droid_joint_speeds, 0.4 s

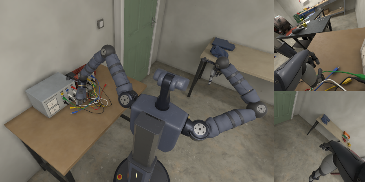R joints 118 47 -78 106 -94 97 -122, 506 -186 397, 0 0 -100, 100 0 0, 96, tips 15 -12 123, 21 106 124, 4 106 125, -13 107 122, -28 104 102. L joints 149 42 101 102 -13 51 -33, 2 633 114, -13 17 -98, 78 62 0, 7, tips 18 -31 106, 18 -63 108, 6 -43 74, -10 -40 66, -21 -39 60. Torso joints 658. Base. Camera -583 -149 1107, 66 32 -68, 49 -87 7

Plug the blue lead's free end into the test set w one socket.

[0.00, 0.00, 0.00, 0.00, 0.00, 0.00, 0.00, 0.00, 0.000, 0.000, 0.000, 0.000, 0.000, 0.000, 0.000, 0.000, 0.000, 0.000, 0.000, 0.000, 0.000, 0.000, 0.000, 0.03, 0.21, -0.15, -0.14, 0.00, -0.09, -0.08, 0.93, 0.000, 0.000, 0.000, 0.000, 0.000, 0.000, 0.000, 0.000, 0.000, 0.000, 0.000, 0.000, 0.000, 0.000, 0.000, 0.000, 0.000, 0.000, 0.000]
